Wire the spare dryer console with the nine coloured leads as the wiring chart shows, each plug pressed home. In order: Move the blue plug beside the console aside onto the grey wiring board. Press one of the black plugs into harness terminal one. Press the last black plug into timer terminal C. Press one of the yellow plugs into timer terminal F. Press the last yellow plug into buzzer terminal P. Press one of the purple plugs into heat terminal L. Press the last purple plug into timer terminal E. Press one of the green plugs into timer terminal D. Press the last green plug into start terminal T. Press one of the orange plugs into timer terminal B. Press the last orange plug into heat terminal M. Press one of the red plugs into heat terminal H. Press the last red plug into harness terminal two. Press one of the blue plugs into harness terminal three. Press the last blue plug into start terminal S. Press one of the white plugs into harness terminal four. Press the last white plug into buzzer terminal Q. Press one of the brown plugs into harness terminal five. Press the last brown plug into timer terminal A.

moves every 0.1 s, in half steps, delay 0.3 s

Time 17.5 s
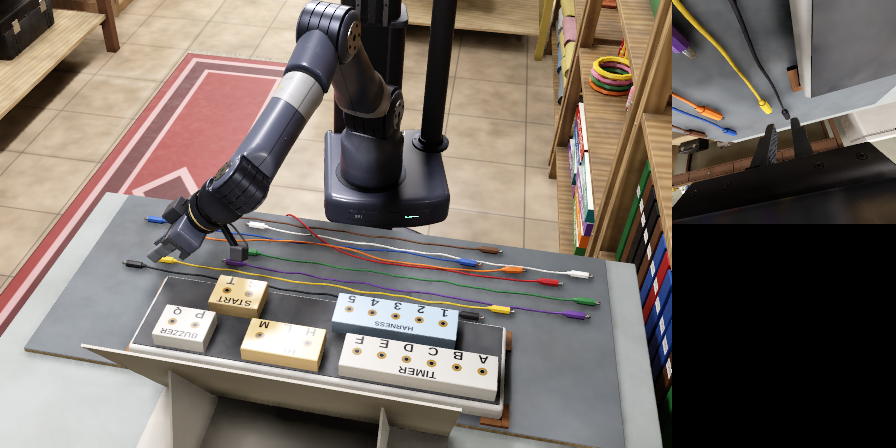C540 R424713483431571513481500402022e497643548

R471524505
R479522504
R486520505
R493516502
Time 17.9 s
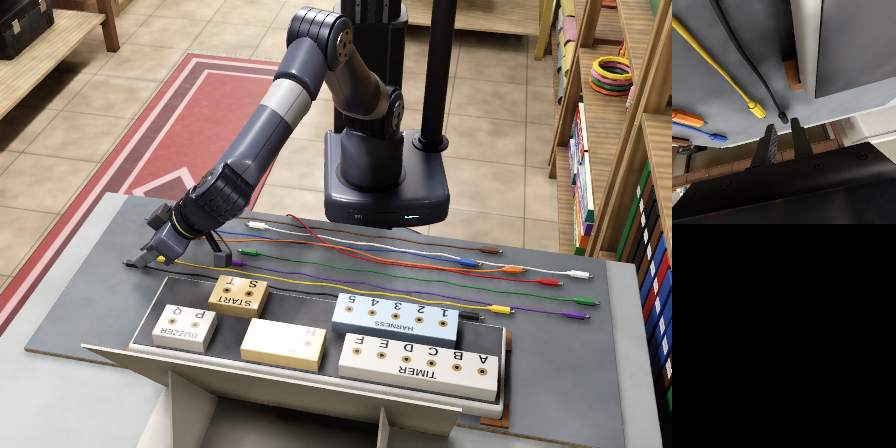C540 R417718484431571513481500402022e493646547

R496510502
hold
hold
R499506502500500500479
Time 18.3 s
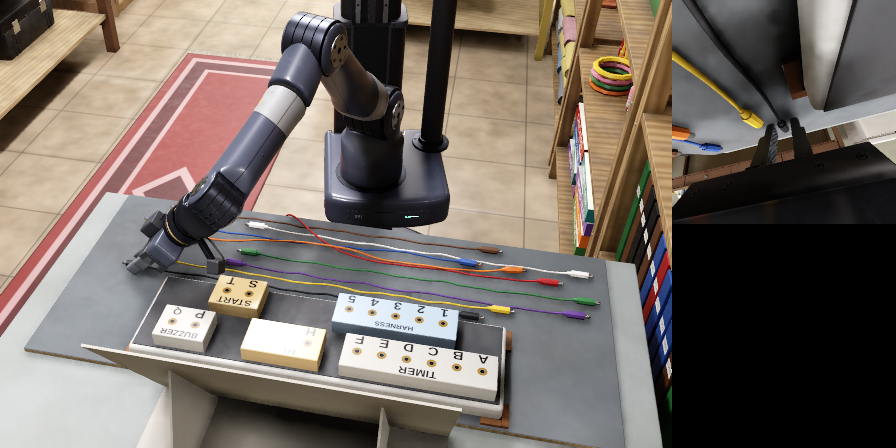C540 R415721485431571513481500402021e491647546

hold
hold
hold
hold
hold
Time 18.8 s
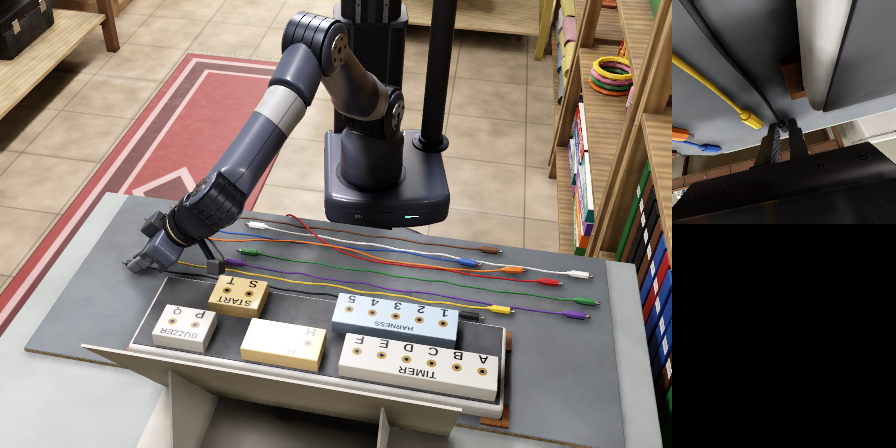C540 R415721484430571513481499402011e491647546

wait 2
R509484502501502498500
R521462498498504496500
R538444493487512490500
R553444490476520485500
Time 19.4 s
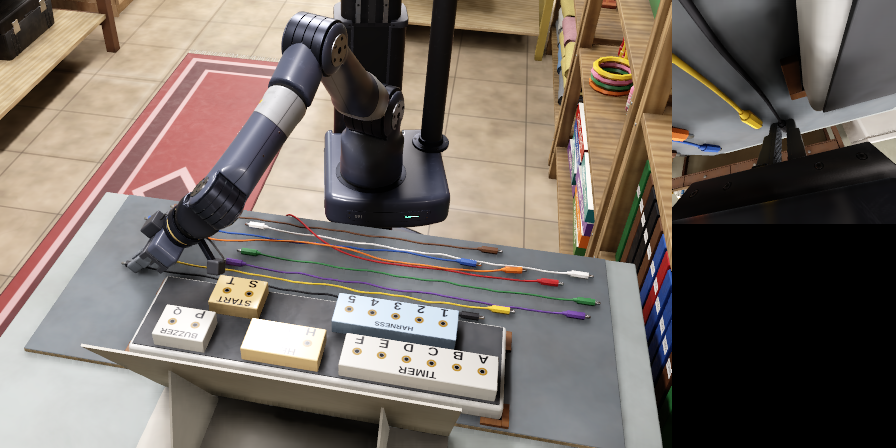C540 R416720485431571513481500402010e492647546

R560448487468528479500
R565450487464532475500
R570450483462532474500
R574454481462532474500
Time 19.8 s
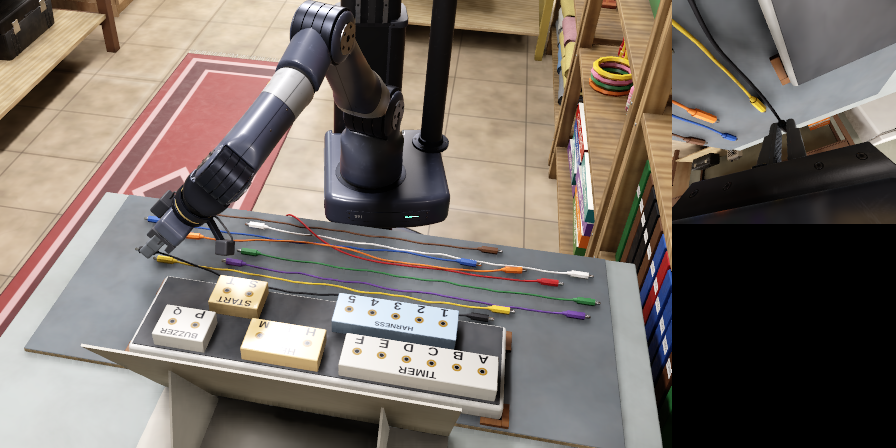C540 R426709482441580510467487407010e496642550

R584462476462532474500
R597470471464532475500
R612478464464530475500
R620486461465528476500
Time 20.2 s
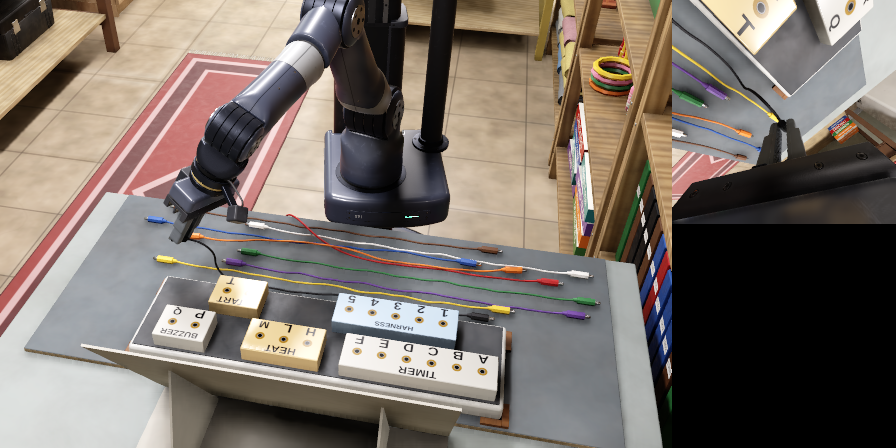C540 R443699477459591498441471424010e500637556

R623492457467528477500
R624496456468526479500
R624496456468526479500
R620496458468526479500
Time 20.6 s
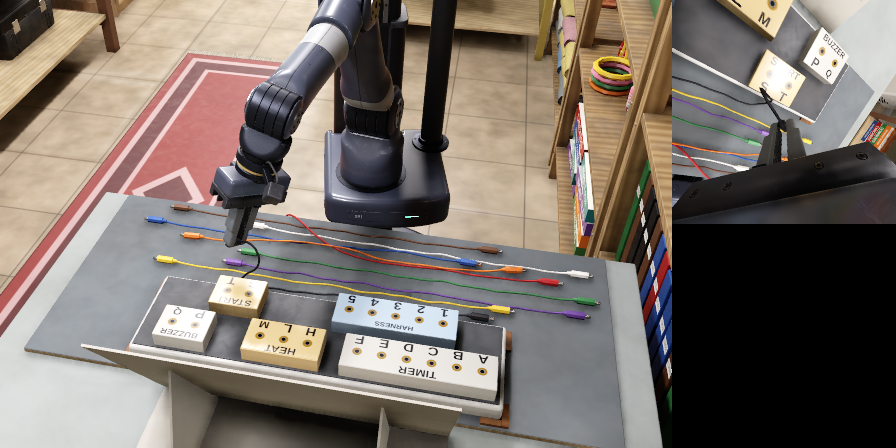C540 R469696469473594481421467448010e508632561

R623494457467526477500
R623494457467526477500
R618492457467526480500
R621492456467526480500
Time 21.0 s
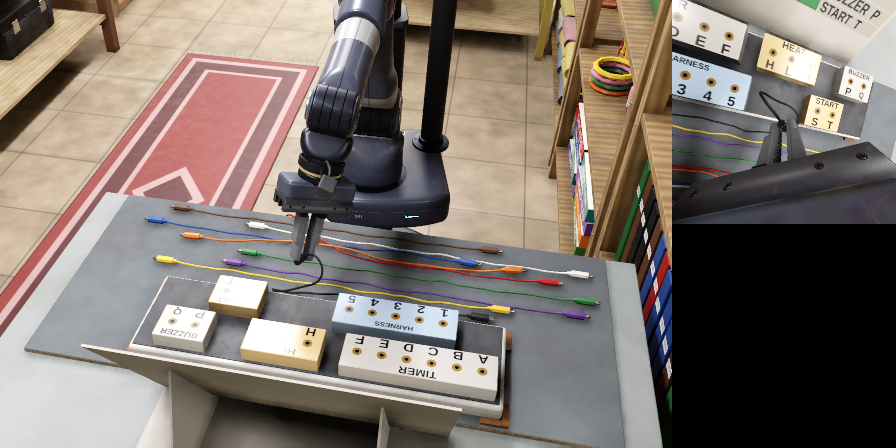C540 R496695459482591463408471474010e516630564

R618492457468526479500
R615494457468524479500
R605498461470524480500
R584502468473522482500
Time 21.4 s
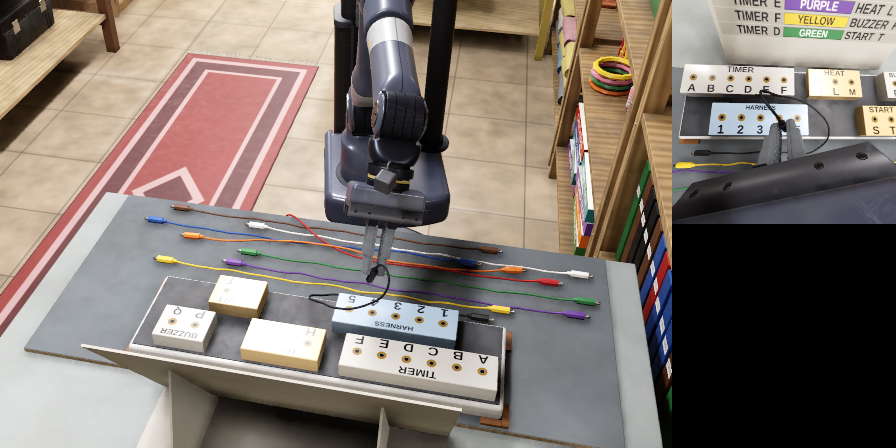C540 R523693449486583445401483499010e524630564

R550510480480516487500
R522514491486510492500
R504508498
R499502502
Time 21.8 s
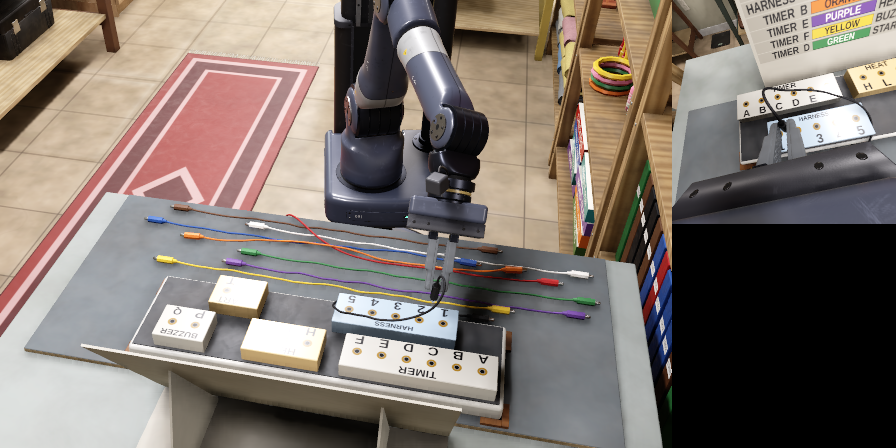C540 R541694442487573433402498517010e530631562

R499500502498500499500
R499498502
R499498502500500500500
hold
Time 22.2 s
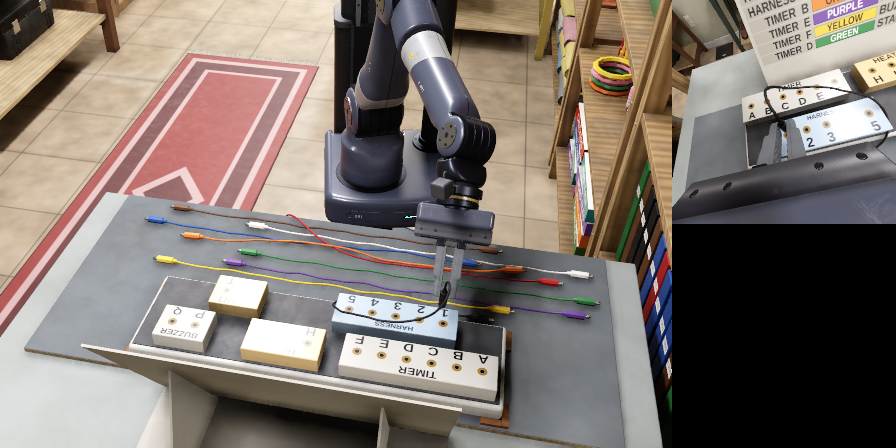C540 R542695442487571430402500519010e531631562

hold
hold
hold
hold
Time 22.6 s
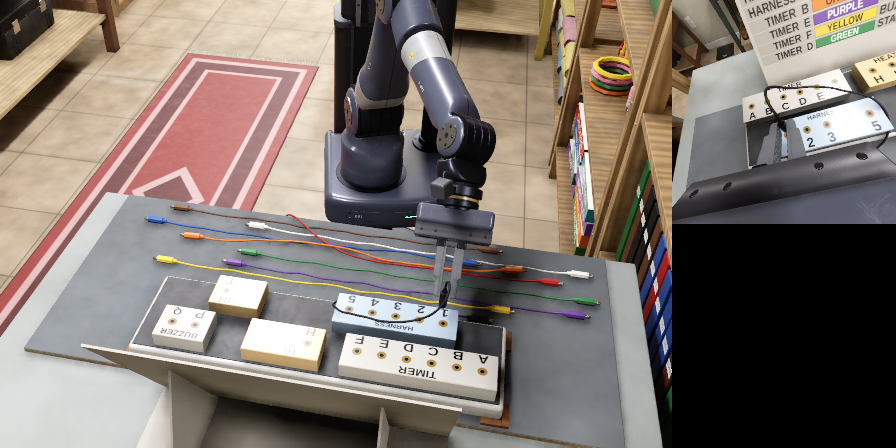C540 R542695442487571430402500519010e531631562

hold
hold
hold
hold
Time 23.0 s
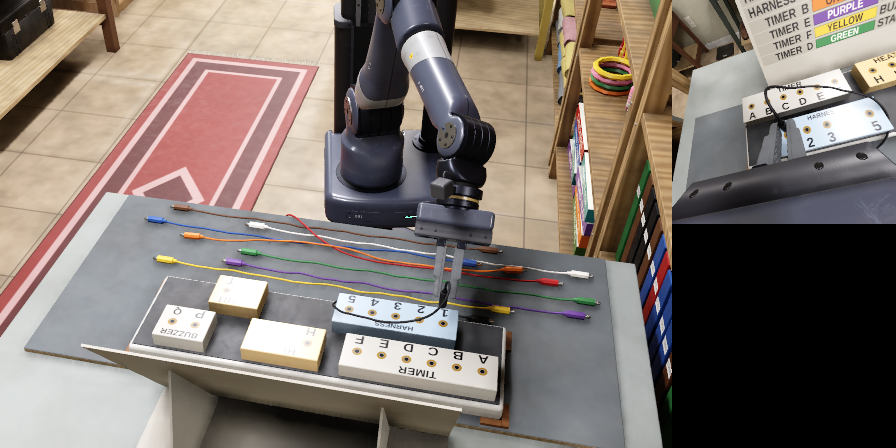C540 R542695442487571430402500519010e531631562

hold
hold
hold
hold
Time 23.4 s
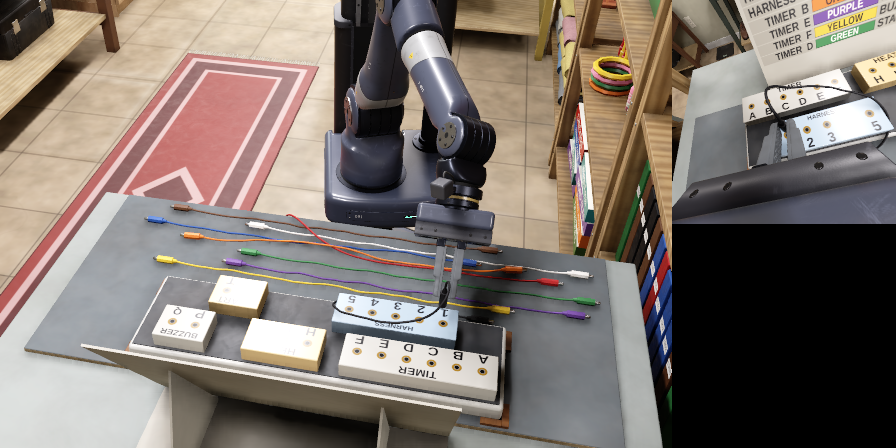C540 R542695442487571430402500519010e531631562

hold
hold
hold
hold
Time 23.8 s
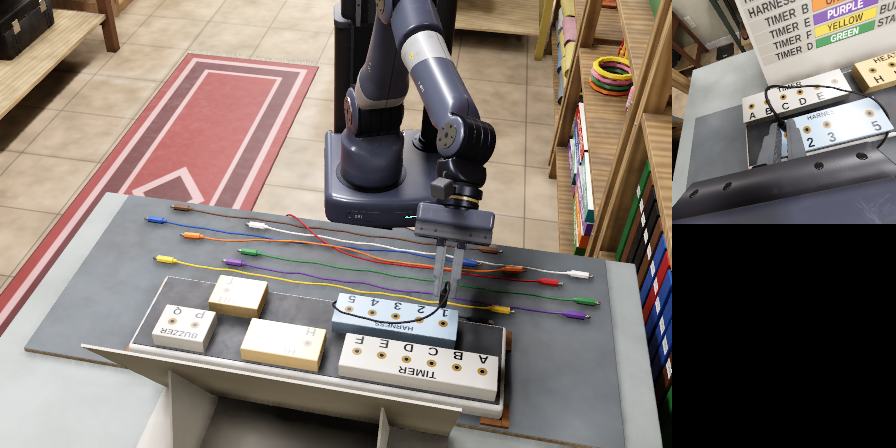C540 R542695442487571430402500519010e531631562

hold
hold
hold
hold
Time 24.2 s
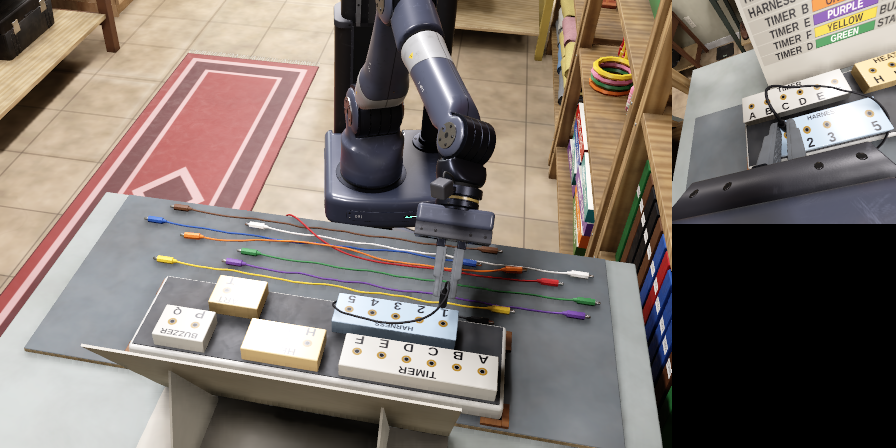C540 R542695442487571430402500519010e531631562

hold
hold
hold
hold
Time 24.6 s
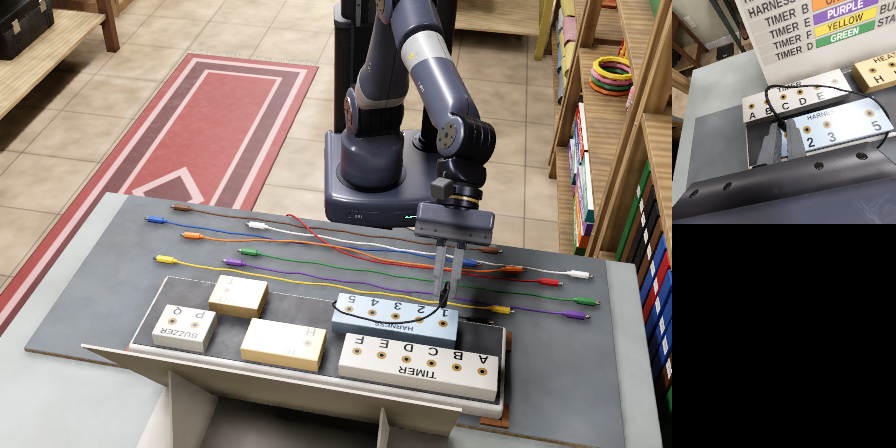C540 R542695442487571430402500519010e531631562

hold
hold
hold
hold
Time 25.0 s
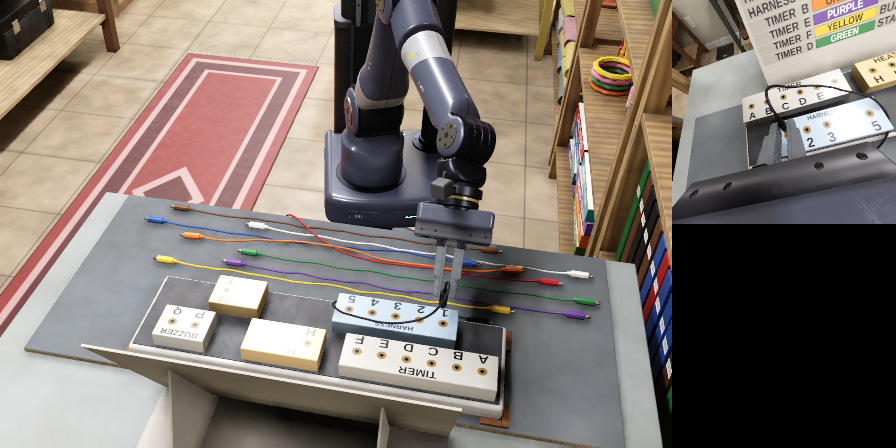C540 R542695442487571430402500519010e531631562

hold
hold
hold
hold
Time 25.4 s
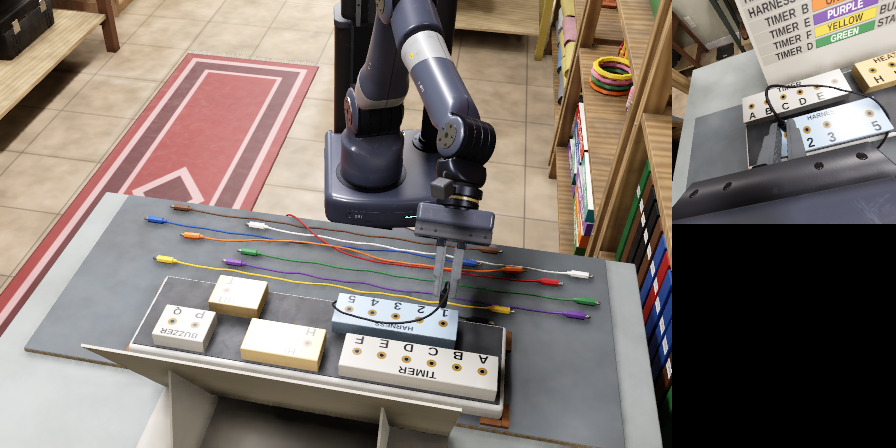C540 R542695442487571430402500519010e531631562

hold
hold
hold
hold
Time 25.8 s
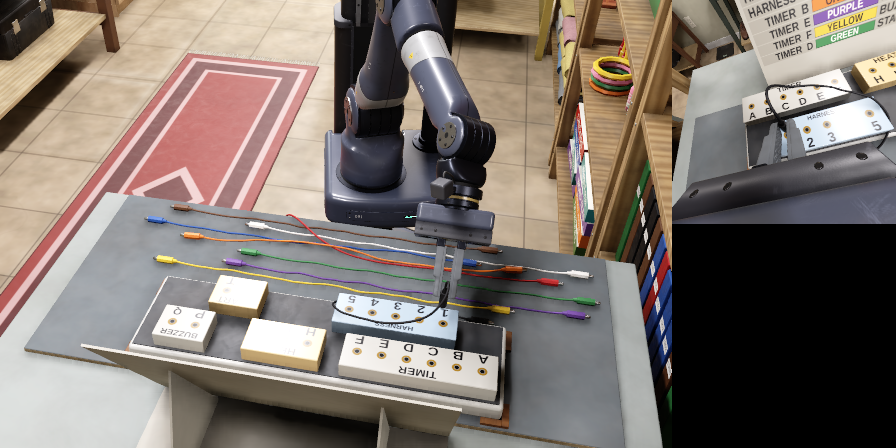C540 R542695442487571430402500519010e531631562

hold
hold
hold
hold
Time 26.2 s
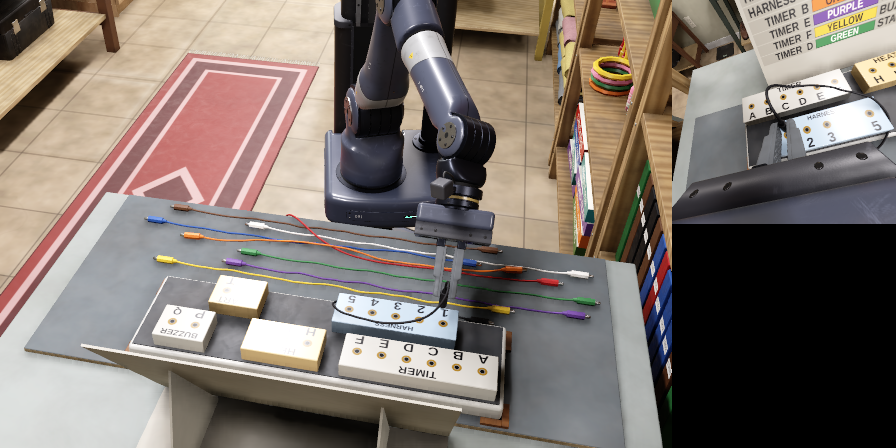C540 R542695442487571430402500519010e531631562

hold
hold
hold
hold
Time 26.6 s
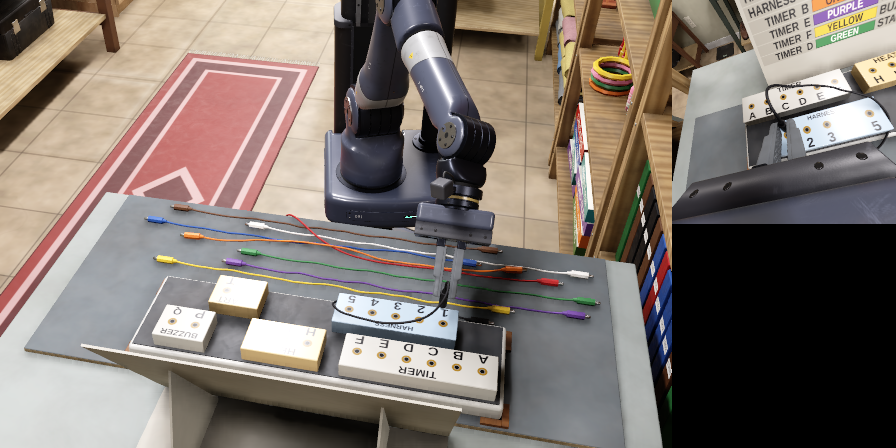C540 R542695442487571430402500519010e531631562

hold
hold
hold
hold
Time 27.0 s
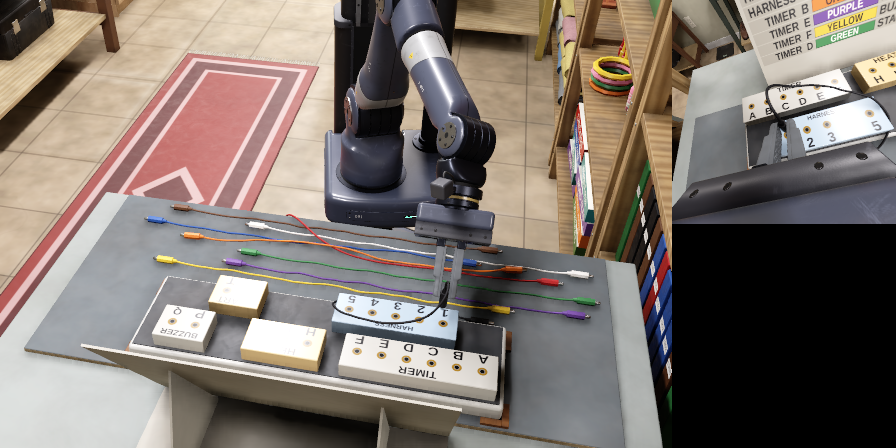C540 R542695442487571430402500519010e531631562

hold
hold
hold
hold
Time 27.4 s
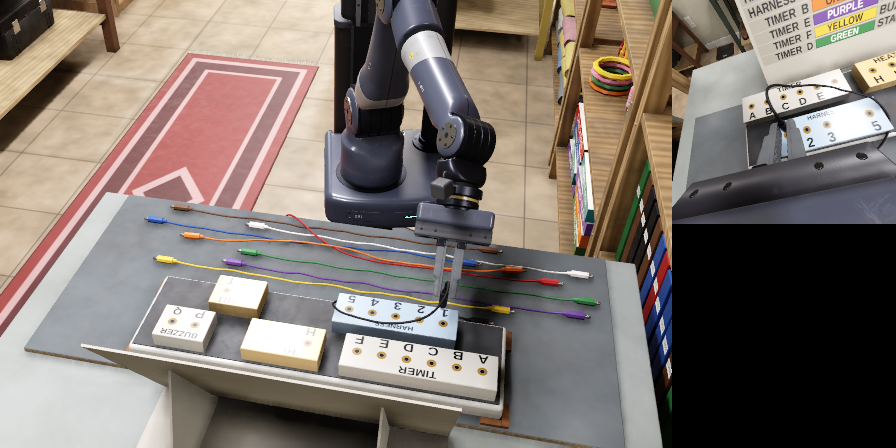C540 R542695442487571430402500519010e531631562

R502510501
R503522500
R504526501
R503524502
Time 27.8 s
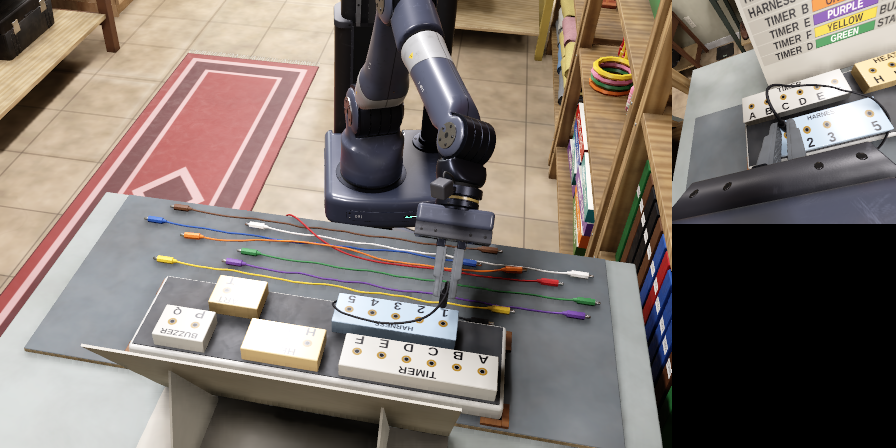C540 R543696442487571430402500519010e531632562

R502522501
R500522500
R499522502
R499522502
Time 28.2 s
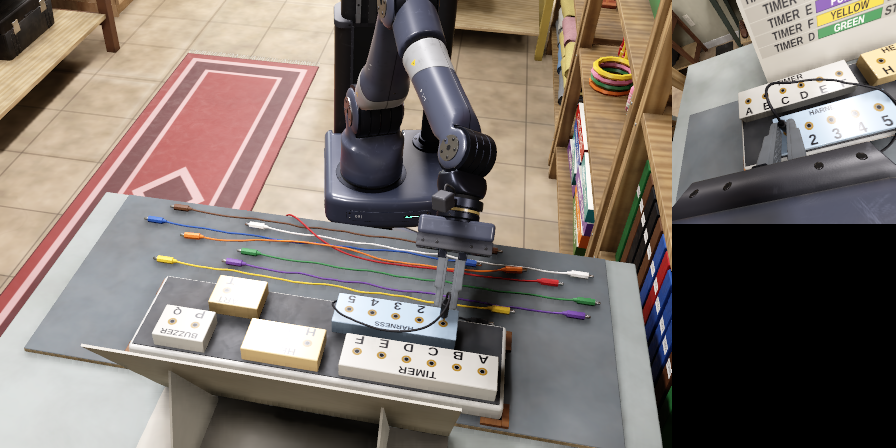C540 R543702442487571430402500519010e531633560

R499526502
R499530502
hold
hold
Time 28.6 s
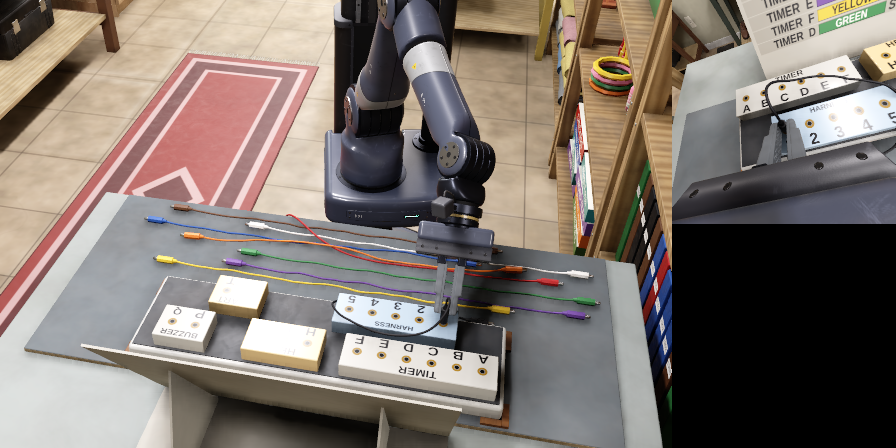C540 R544705442487569429402500519010e532633559

R499512502
R499506502
R499500502
R499494502
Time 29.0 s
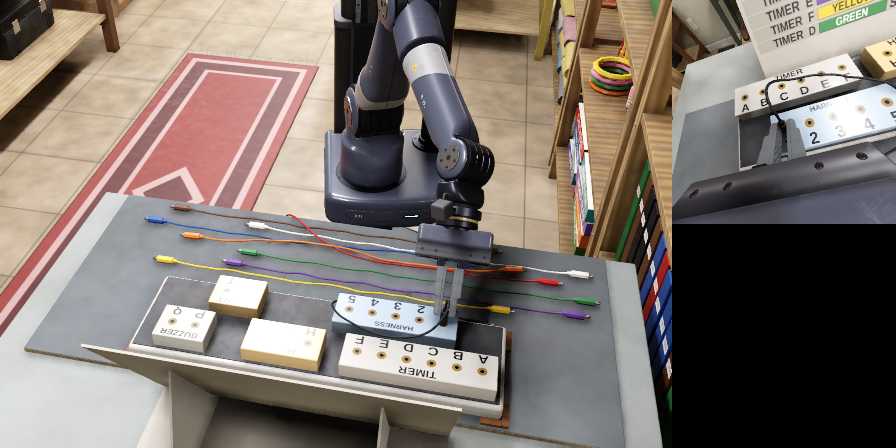C540 R543705442487569429402501519010e532633559

hold
hold
hold
hold
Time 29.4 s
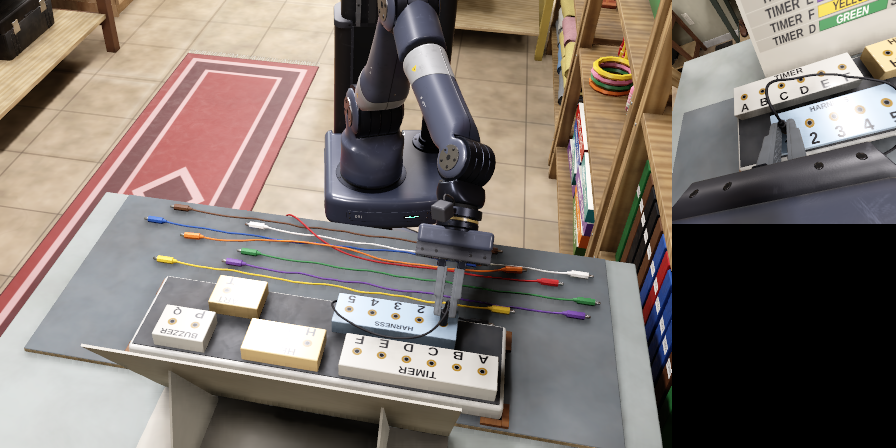C540 R543705441487571431402500519010e532633559

hold
hold
hold
hold
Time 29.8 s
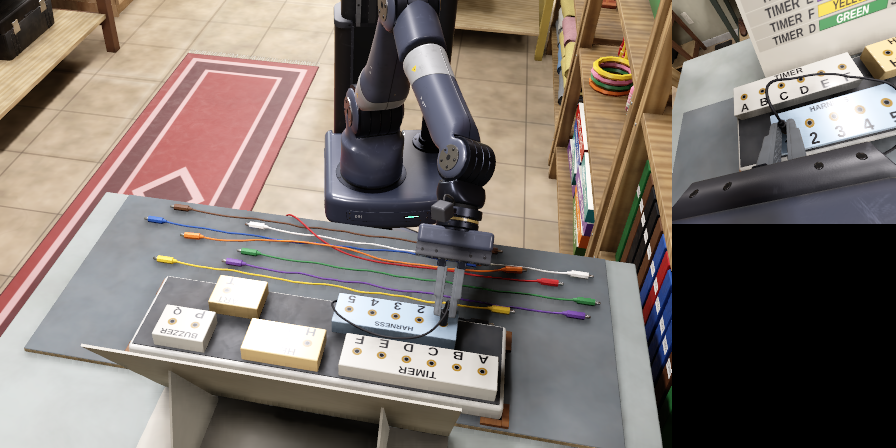C540 R543705441487571431402500519010e532633559

hold
hold
hold
hold
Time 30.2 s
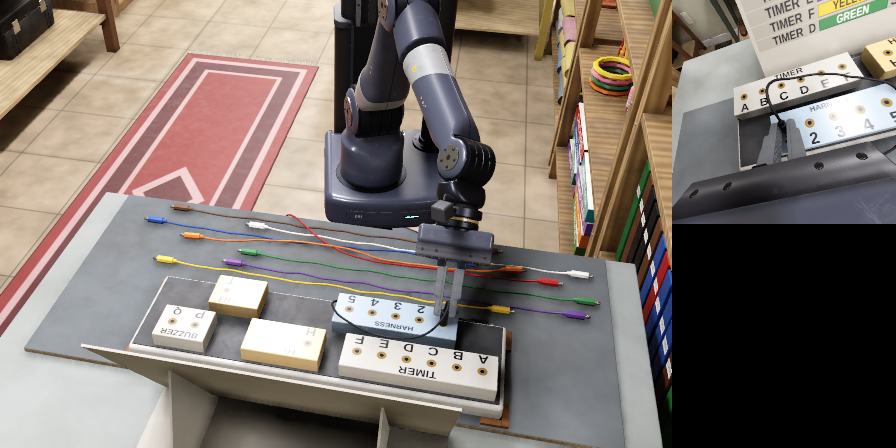C540 R543705441487571431402500519010e532633559

hold
hold
hold
hold
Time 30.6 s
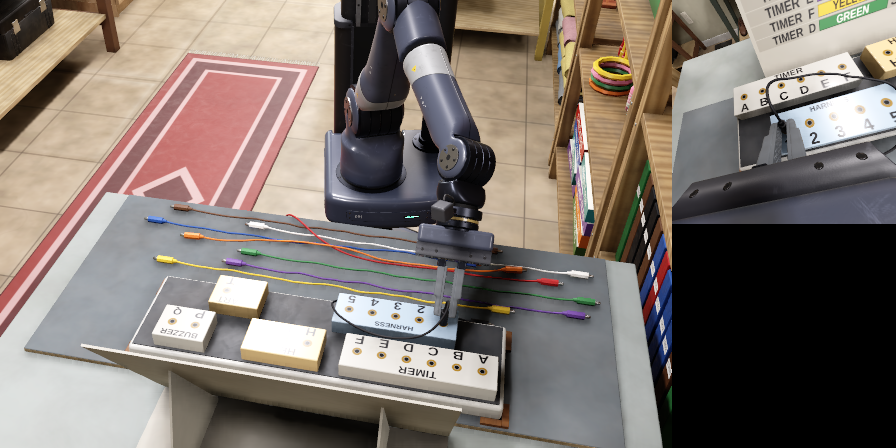C540 R543705441487571431402500519010e532633559

hold
R499494504500500500510
R499494504500500500509
hold
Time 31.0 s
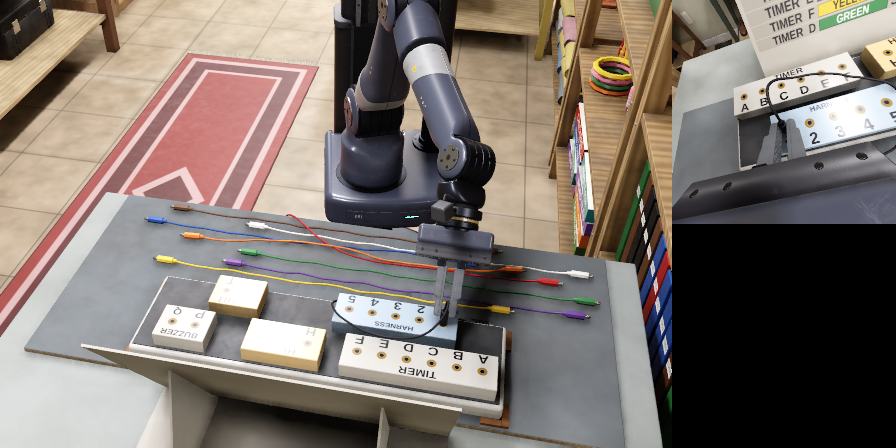C540 R543705441487571431402500519010e532633559

hold
R500494507
R502474524
R506450542
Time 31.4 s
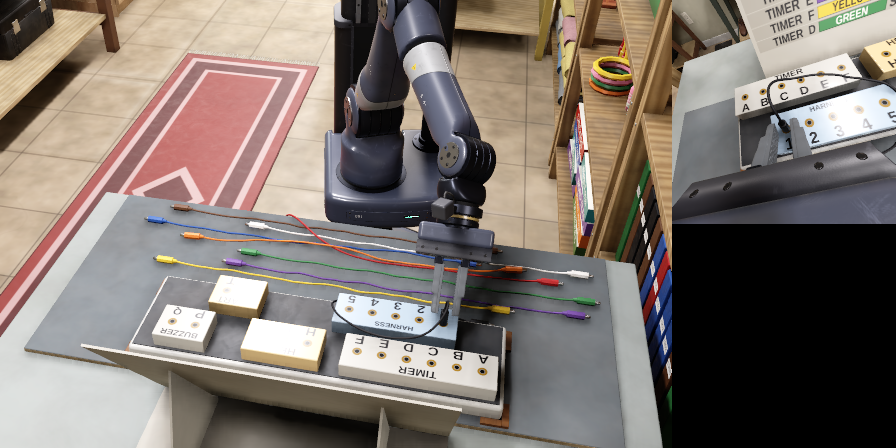C540 R544704442487571431402500519019e532633559

R509424554
R509412554503506492503
R504434541510518477500
R501458526517526465500
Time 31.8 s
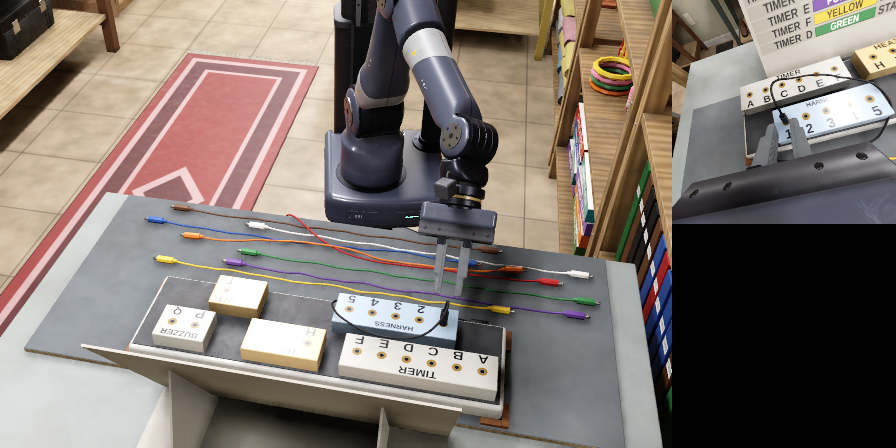C540 R545694450487571431402500519019e530628569

R499478514521530458500
R498490509522532454500
R498496506522534454500
R498494506521534456500
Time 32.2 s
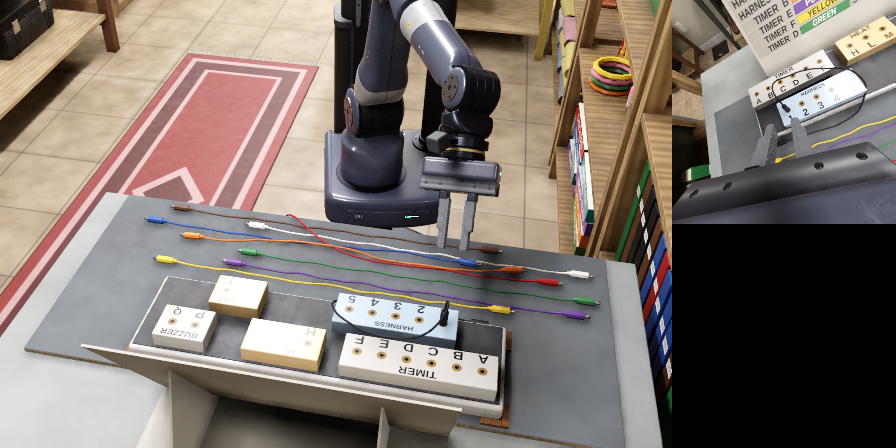C540 R546683456493580441409519536022e529627572

R499496504521532456500
R499498504521532456500
R501500506521532456500
R501502506521532456500
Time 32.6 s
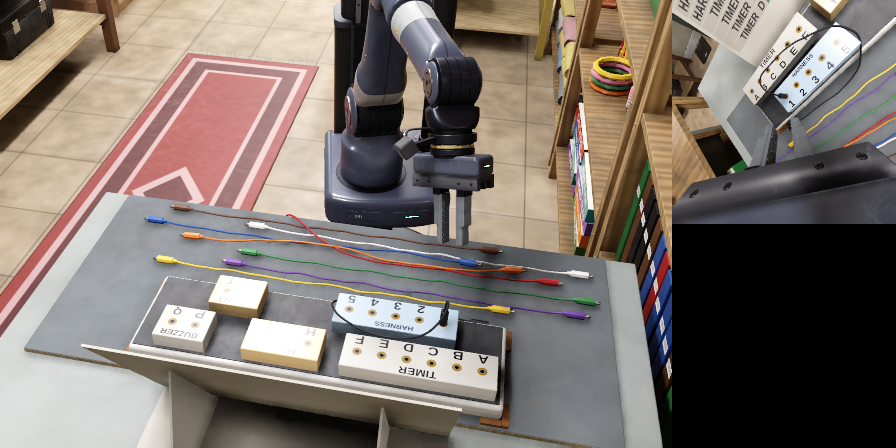C540 R546682457510589455432539562022e526628567

R501502506521532456500
R501508506521532453500
R502522504519532454500
R503546502521532456500
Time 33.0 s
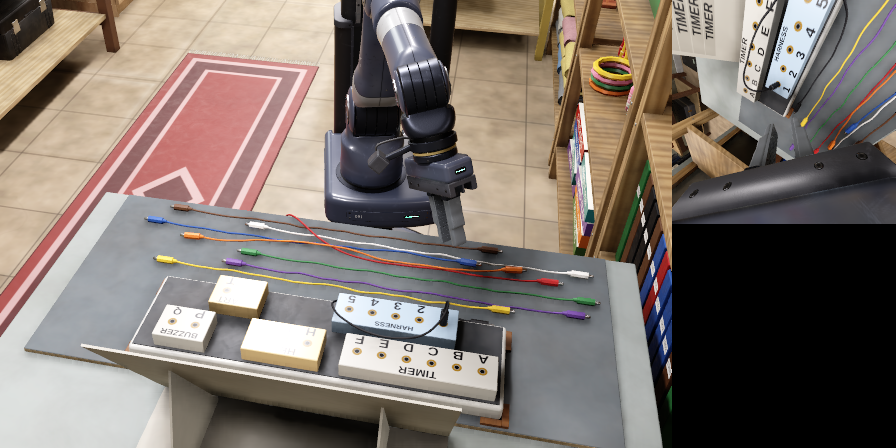C540 R546683458530589465465545582022e523630563

R507574500521532456500
R507590500520530457500
R507592500518528463500
R506580502514524468500
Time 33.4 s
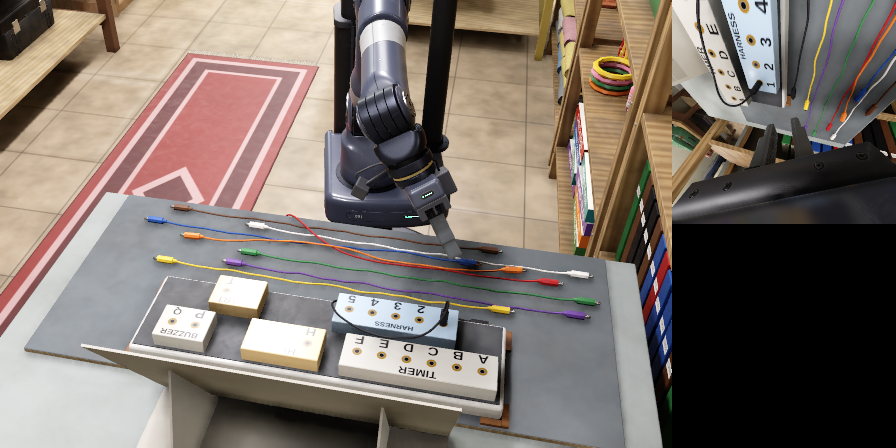C540 R547693458551580468502536593022e519632560

R504558501510516477500
R500532500506508489500
R499512502504504495500
hold
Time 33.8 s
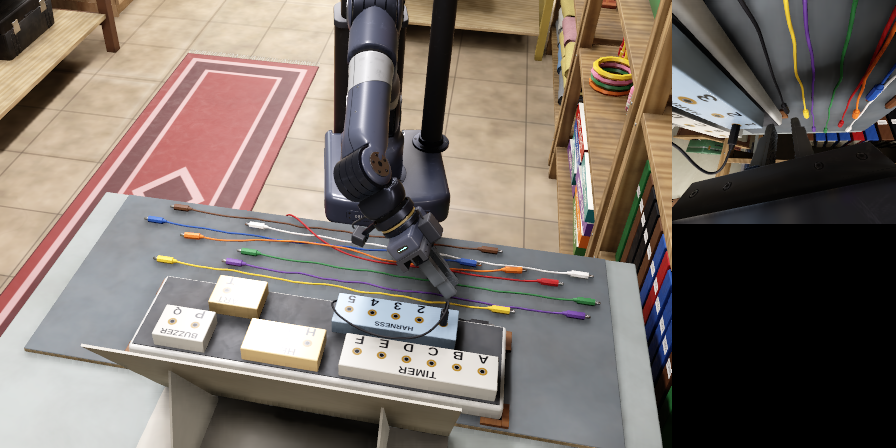C540 R549710458564569466526522594022e517635555

hold
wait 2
R515506496498498499494
R530512490
R538516486500498500500
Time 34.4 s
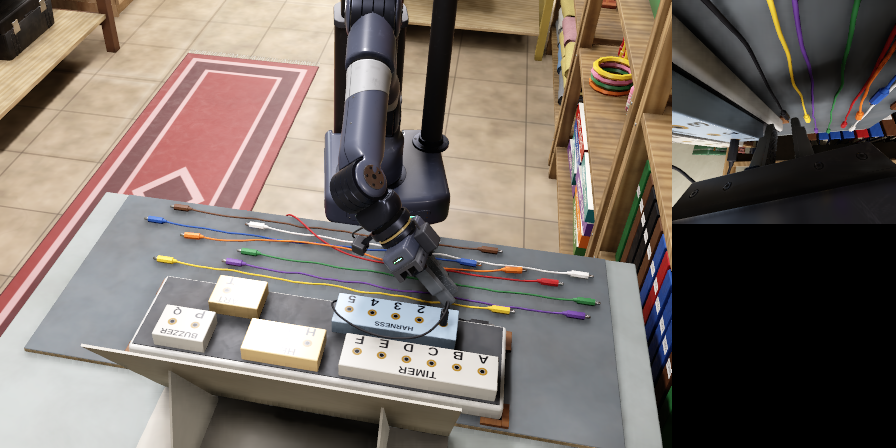C540 R549712458565569466528520594022e517635554

R538518486499496502500
R531522489
R522522491500498500500
R513520492
